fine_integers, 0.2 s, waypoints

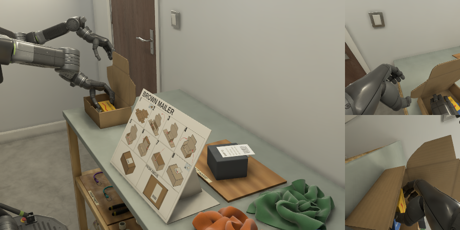R 504 21 871, 13 -60 -79, 99 1 16, 50, tips 13 14 124, 21 80 126, 4 77 125, -12 71 121, -27 74 109. L 577 179 1053, -1 -56 -83, -100 1 0, 50, tips 15 -14 124, 21 -79 125, 4 -80 125, -13 -80 122, -27 -82 109. Base. Camera -54 -1701 1571, 43 81 -39, 88 -47 -1
50436,2067,87126,18390,17585,-4536,4960,1348,1392,12402,2088,8024,12567,414,7681,12549,-1245,7070,12146,-2739,7409,10905,57687,17867,105301,18714,-18950,5732,4999,1504,-1446,12405,2120,-7918,12533,377,-7971,12522,-1288,-8048,12194,-2718,-8151,10909,0,0,0

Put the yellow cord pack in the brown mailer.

50365,2115,87287,18391,17590,-4536,5725,1387,879,12413,2096,8597,12562,415,8350,12542,-1246,7983,12148,-2739,8281,10906,57703,17879,105287,18715,-18943,5725,5029,1516,-1418,12408,2117,-7934,12534,380,-7975,12518,-1289,-8033,12192,-2728,-8152,10908,4,0,0
